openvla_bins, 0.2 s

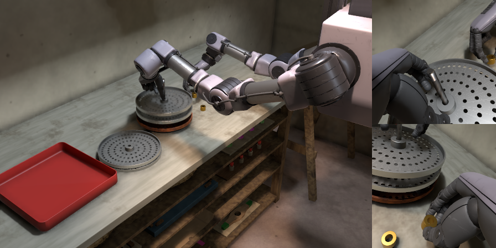R 34 -129 1765, 0 98 22, -100 1 -2, 12, tips 15 32 124, 22 61 126, 5 58 124, -12 43 55, -28 40 51. L -96 -116 1613, 28 75 60, 33 52 -79, 49, tips 15 -15 124, 23 -79 125, 5 -79 125, -11 -40 66, -27 -38 59. Base. Camera 866, -1 -85 -52

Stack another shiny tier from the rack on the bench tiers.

129 140 137 128 128 128 1 128 129 128 128 128 128 128 128 128 128 128 128 128 128 128 134 133 133 128 128 128 131 128 128 128 128 128 128 128 128 128 128 128 128 128 128 128 128 128 128
